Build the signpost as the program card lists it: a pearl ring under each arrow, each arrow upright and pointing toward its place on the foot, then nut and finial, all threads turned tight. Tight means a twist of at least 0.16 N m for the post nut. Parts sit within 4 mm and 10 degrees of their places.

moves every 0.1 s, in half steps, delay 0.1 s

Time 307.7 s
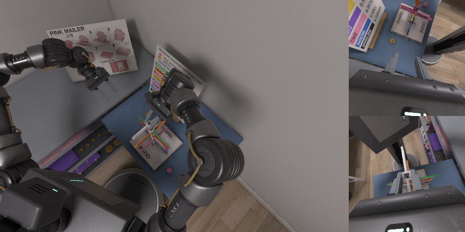C567 R474661306449571451431499572022e524598264 L424681352545582464438500422044e337619341

R500522500500498500500
R500520500
R500516500
R500514500
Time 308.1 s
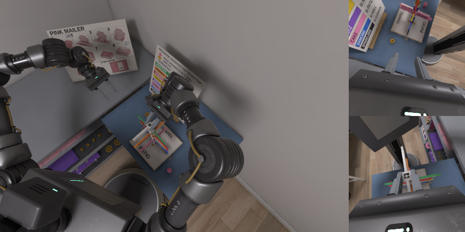C567 R474665306449571451430500572022e524599266 L424681352545582464438500422044e337619341

R500514500
R500514500
R500514500
R500516500
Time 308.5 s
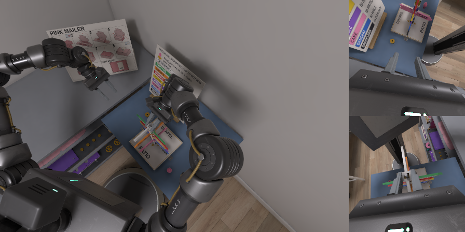C567 R474668306449571451430500572022e525600267 L424681352545582464438500422044e337619341

R500516500
R500510500
R500504500500500500517
hold
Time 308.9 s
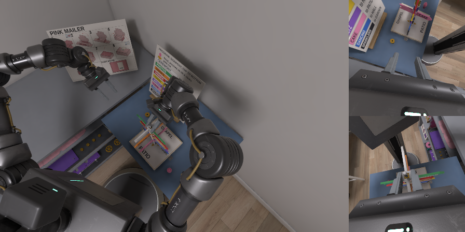C567 R474671306449571451430500572022e525601267 L424681352545582464438500422044e337619341

hold
hold
hold
R500498500
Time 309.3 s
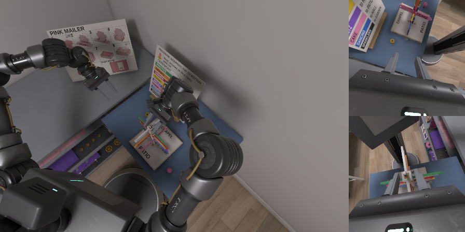C567 R474671306449571451430500572039e525601267 L424681352545582464438500422044e337619341

hold
hold
hold
R510488509 L512516499504504504500
R521476517 L524532497510508509500
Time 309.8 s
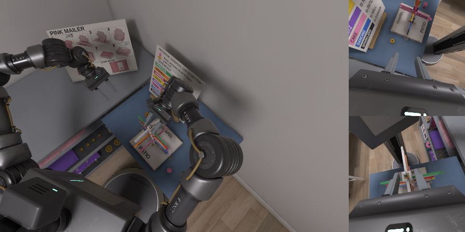C567 R475670307449571451430500572039e525601267 L425682352544582464437500422044e339619341

R531468522500504500500 L542552496513512513500
R535470522500506500500 L550566497517514517503
R543478516500514500500 L558578497521518519500
R552488511500522500500 L562580497523520521500
